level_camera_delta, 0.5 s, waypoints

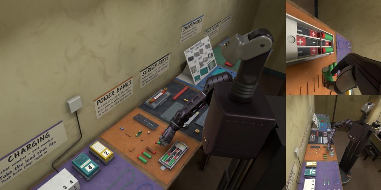R 122 1004 831, -58 80 17, -23 4 -97, 6, tips 13 25 104, 14 50 105, 5 37 54, -8 34 49, -18 33 44. Base. Camera 1885, 1 62 79, 100 -2 0

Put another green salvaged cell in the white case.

R553504485509404502494t501513496i502489496m500501499r499501499l500501499 B500500500
